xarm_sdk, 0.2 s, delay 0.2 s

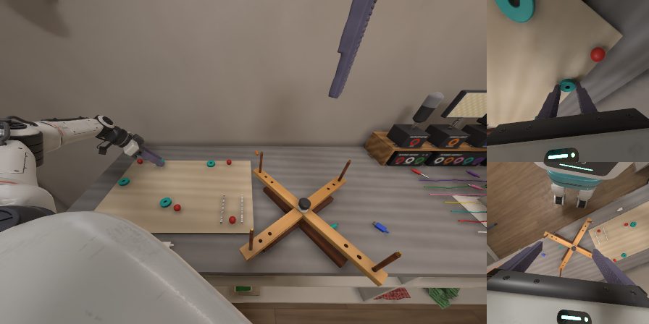R 372 8 474, 0 0 -100, 0 100 0, 128. L 392 723 30, 47 -16 -87, 32 95 0, 38. Base. Head 36 40. Camera 139 49 528, 62 44 -64, 58 -81 0
right.set_servo_cartesian([372.4, 7.6, 473.9, 180.0, 0.0, -180.0])
right.set_gripper_position(850)
left.set_servo_cartesian([392.4, 723.2, 30.1, 179.9, 29.9, 161.4])
left.set_gripper_position(254)
base.move(0.0, 0.0, 0.0)
head.move(35.5, 40.1)

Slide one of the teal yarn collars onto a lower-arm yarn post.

right.set_servo_cartesian([372.3, 7.4, 473.9, 180.0, 0.0, -180.0])
left.set_servo_cartesian([426.0, 678.7, 63.7, 179.9, 29.9, 161.5])
left.set_gripper_position(8)
base.move(0.1, 0.0, 0.0)
